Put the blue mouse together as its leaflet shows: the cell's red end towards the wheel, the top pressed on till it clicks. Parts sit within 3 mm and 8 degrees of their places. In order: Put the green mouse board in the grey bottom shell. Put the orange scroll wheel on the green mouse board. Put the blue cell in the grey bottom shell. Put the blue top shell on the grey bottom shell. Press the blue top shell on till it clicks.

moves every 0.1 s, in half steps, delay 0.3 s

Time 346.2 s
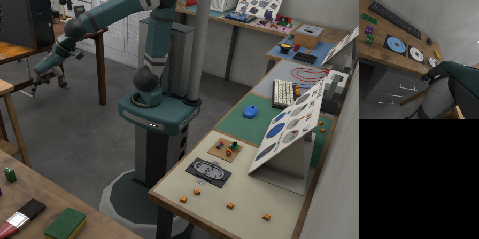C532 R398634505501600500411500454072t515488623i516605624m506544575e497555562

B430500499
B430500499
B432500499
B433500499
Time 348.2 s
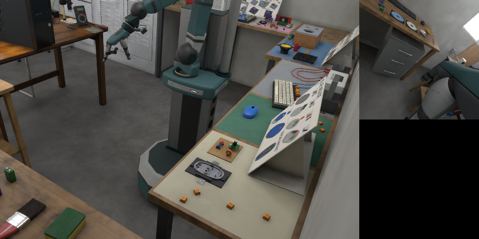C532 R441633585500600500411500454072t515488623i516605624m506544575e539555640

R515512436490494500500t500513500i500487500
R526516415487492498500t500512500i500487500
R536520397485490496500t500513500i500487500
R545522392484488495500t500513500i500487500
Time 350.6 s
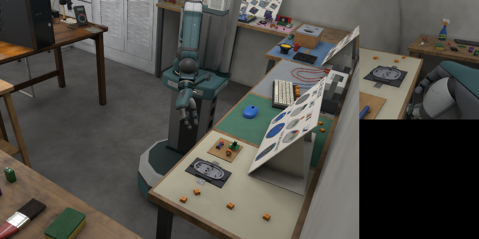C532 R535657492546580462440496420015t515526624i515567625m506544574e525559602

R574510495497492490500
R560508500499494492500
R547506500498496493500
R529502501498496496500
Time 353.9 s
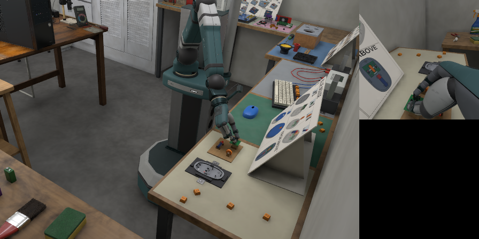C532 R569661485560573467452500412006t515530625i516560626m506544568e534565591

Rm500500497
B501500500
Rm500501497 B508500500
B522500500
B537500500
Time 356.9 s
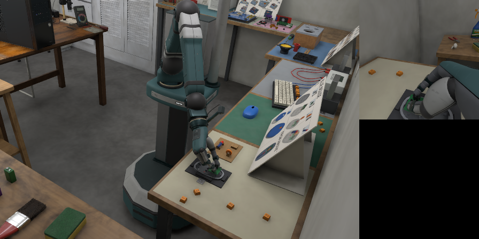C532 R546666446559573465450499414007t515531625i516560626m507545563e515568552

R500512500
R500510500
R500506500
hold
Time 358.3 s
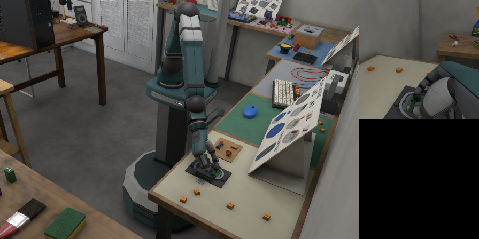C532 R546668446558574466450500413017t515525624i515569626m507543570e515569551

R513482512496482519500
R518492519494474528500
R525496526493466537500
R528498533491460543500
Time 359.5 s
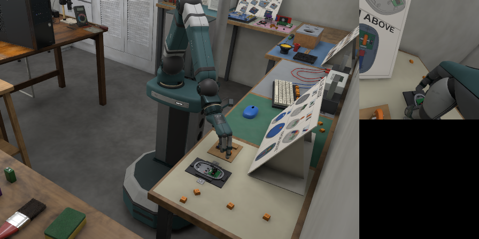C532 R558662462510596475531473409021t515521624i515572626m507543574e518562564

R521502535485458536500
R517500530489466529500
R512502521492476521500
R509502514495484514500
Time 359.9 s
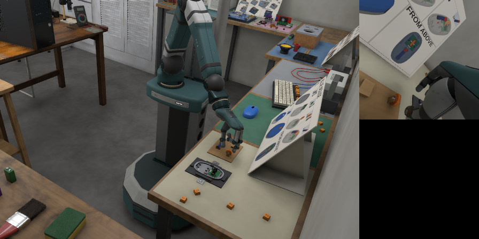C532 R562662471488592462570481431021t515521624i515572626m507543574e519560569

R505500506498492506500
R502500504499498502500
hold
R500500500
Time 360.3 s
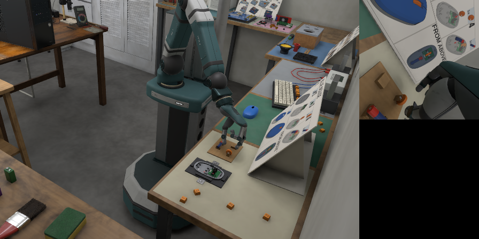C532 R564662474481587455582489444021t515521624i515572626m507543574e519559571

hold
R500510497499498502500
R499522494498498503500
R499530492498498503500
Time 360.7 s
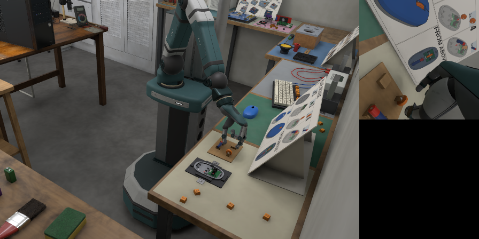C532 R564662474481587454582489445021t515521624i515572626m507543574e519559571

R498530493498498503500
R498524496
R500518497
R500510497
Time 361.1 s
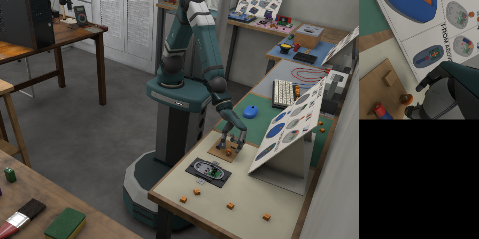C532 R564668473480586452584490446021t515521624i515572626m507543574e521561567

R500504500
hold
hold
Rt500505500i500494500
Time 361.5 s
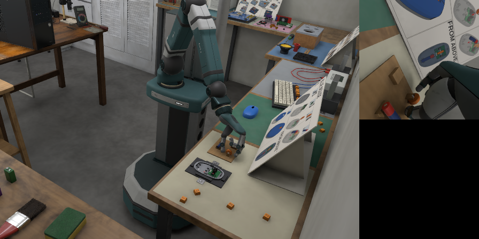C532 R564670473480586452584490446021t515521624i515572626m507543574e522562565

hold
Rt500505500i500494500
Rt500504500i500494500
Rt500504500i500494500
Rt500504500i500494500
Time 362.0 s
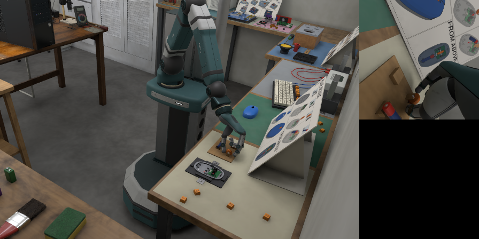C532 R564670473480586452584490446014t515526624i515566626m507543574e522562565

Rt500503499i500496499
Rt500507498i501493497m500500498
R500498500t501508498i502492497m500500497
R500486500t501510498i502491498m500500497
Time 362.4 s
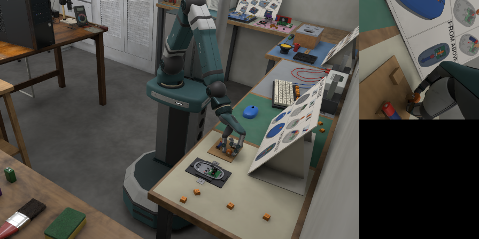C532 R564670473480586452584490446011t515527625i515563626m507543574e522562565

R498472499i501492498m500500497
R494462491500500503500m500500497
R491460478502500507500t500505499m500500497
R481472458504500511500t500502500i500498500m500500497
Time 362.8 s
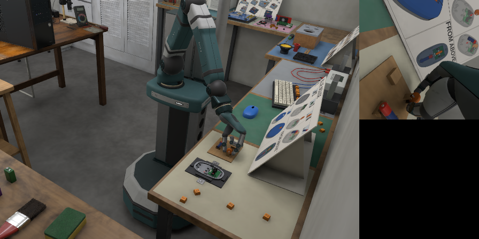C532 R564667472480586452584490446005t515531624i516559625m507543571e521561566

R473488443506500515500t499499502i499502502m499500505
R481498458507500510500t499500501i499502502
R492500484502500504500t500502501i500499501
R497498500t500505500i501496500
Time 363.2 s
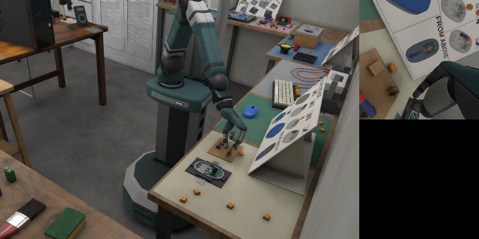C532 R560661464474585455584498446000t516536623i516554624m507543569e520562565

Ri501495500
Rt500505500
Rt500501499i500498499
Rt501506498i501493498m500500499
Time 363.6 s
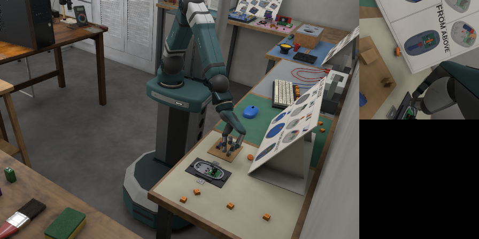C532 R559661463472585456584500446000t515539624i517553626m506543574e520562564

Rt501507498i501493498m501500497
R502500501501502498500t500505499i500497499
R505500504504508491500t500499500i499504501m500500499
R508498506506516482500t500490500i499514501m500500502
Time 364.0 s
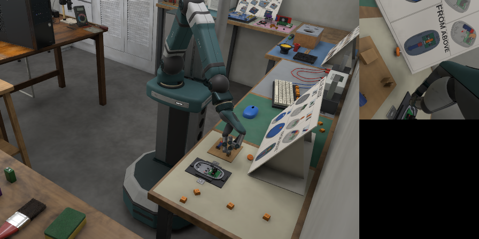C532 R559661462472585456584500446000t515539624i517550625m506543573e520562564

R511498508509526472500t500486499i499516500m500500503
R516498512513534462500t500489500i499514499
R521500515516542455500
R523500519518546449500
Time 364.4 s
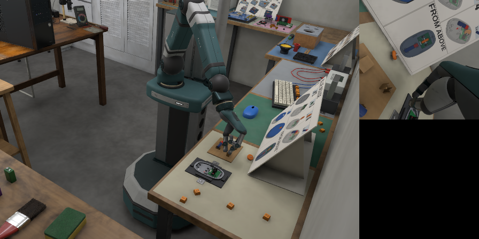C532 R561661464479590463577492436005t515532624i516560626m506543573e520562564

R522500521519548444500
R522500521521550441500
R522500521521550441500
R521504523521548441500
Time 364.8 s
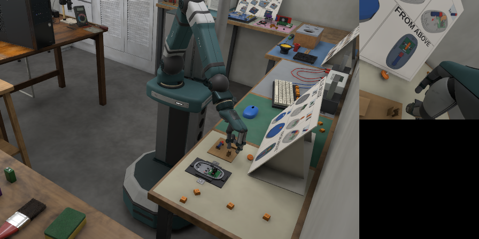C532 R567662468505597478545478413015t515526625i515568625m507543574e520561566

R519506524521546441500
R520510520521540445500
R522518514519534454500
R522526507516526465500
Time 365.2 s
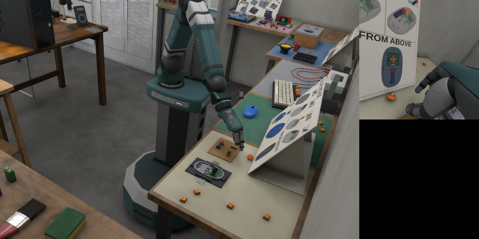C532 R572662473541590485501483401015t515526625i515568625m507543574e520561568

R518524503513518475500
R512518501509512484500
hold
hold
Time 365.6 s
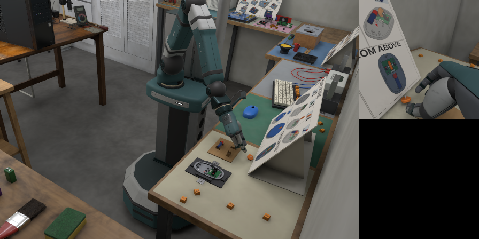C532 R578666475562577485478498402015t515526625i515568625m507543574e522562564

hold
R509510494500498500500
R517518490
R516518492500498500500
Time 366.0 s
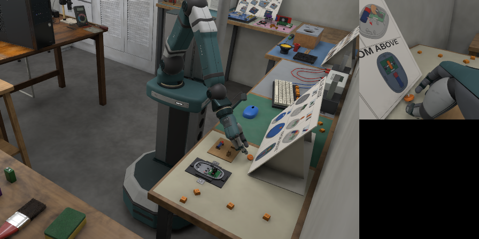C532 R578667475564575484476500403015t515526625i515568625m507543574e523563564

R512510497
R510504500498498499500
R510502500
R509500502500498500500
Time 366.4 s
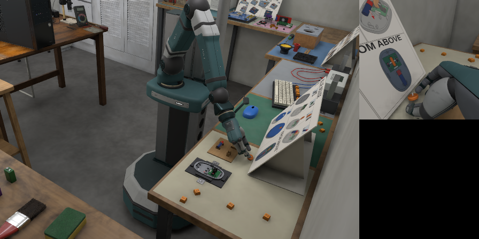C532 R582670474564575485477500403015t515526625i515568625m507543574e526565560

R510498503
R510498503500498500500
R508500503
R506500505500498500500
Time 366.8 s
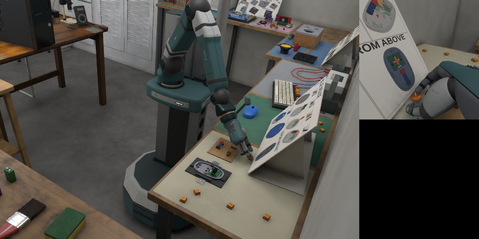C532 R584670474564575486478500402015t515526625i515568625m507543574e526566560

R505500506
R503498502
R500494500
R493486500
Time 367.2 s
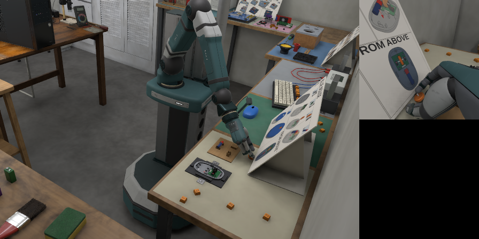C532 R585670475564575487480500402015t515526625i515568625m507543574e527566560

R486482499500502500500
R478486499500504500500
R476492499500504500500
R484496501
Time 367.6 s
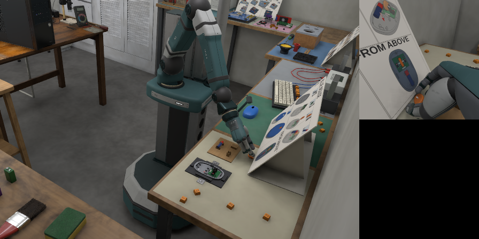C532 R584668475564575486479500402015t515526625i515568625m507543574e526564562

hold
hold
hold
R502504497500494507500
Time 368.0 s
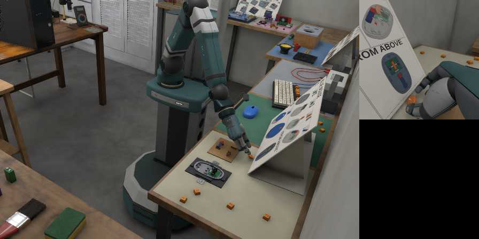C532 R581667475564575485477500403015t515526625i515568625m507543574e524563563

R508508493498488516500
R512510491496484519500
R512510491497484518500
R509514494498488513500
R506516495500494507500
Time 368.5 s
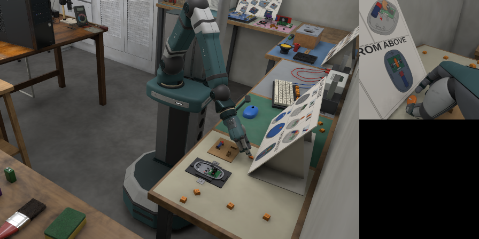C532 R582668473558581488485497401015t515526625i515568625m507543574e525564561

R502516497500498503500
R501514498499498502500
hold
R499504502500500500500
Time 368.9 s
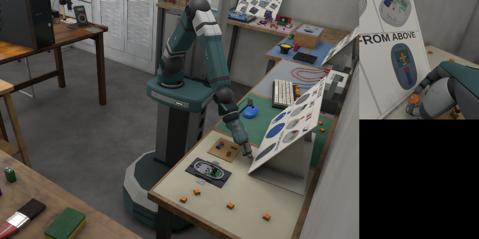C532 R583672472553585491491495401015t515526625i515568625m507543574e527566559

R500504500
R500504500t499499500
Rt499505500i500496500
R501504498505500504500
R502504497508500506500i500495500
R501504496506500505500t499505500i500495500
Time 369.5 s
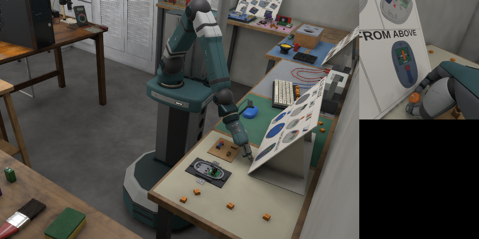C532 R583672473552585491491495401014t516527624i515568625m507543574e527566559

Rt499505500i500495500
Rt499501500i500499500
Rt499506498i501495499m500500499
Rt499510497i501492498m500500497
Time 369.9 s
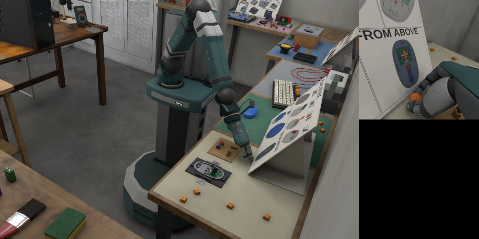C532 R584673472550586495492499400007t516531625i515562626m507543574e527567558

hold
Ri501494498m500500497
Rm500500497
R499496502i501494498m500500497
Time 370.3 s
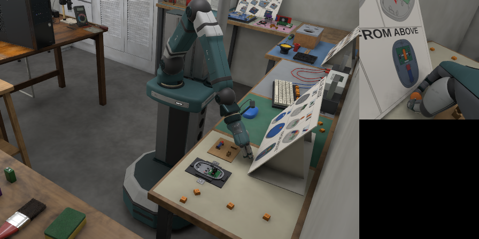C532 R584673472550586495492499400001t517535624i516558625m507543572e527567558

R497490500m500500497
R494480501t500506499i500495499m500500497
R492474501500502500500t501503499i500498499m500500497
R490474503
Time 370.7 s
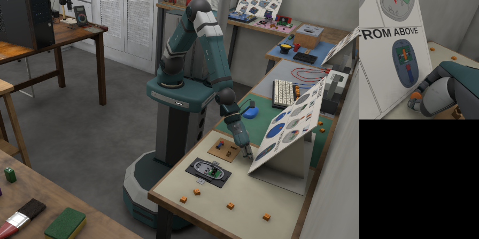C532 R584672472550586495492499400001t515535624i516558625m507544569e527566559

R492474501m499500500
R493480500m500500502
R494486501500502500500
hold
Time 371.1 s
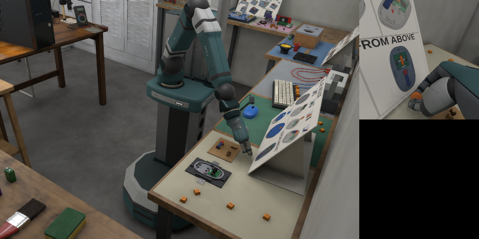C532 R582667473550586495491499400001t516535624i516558625m507544566e524564562

R498498499500500500500
R500500500
hold
hold
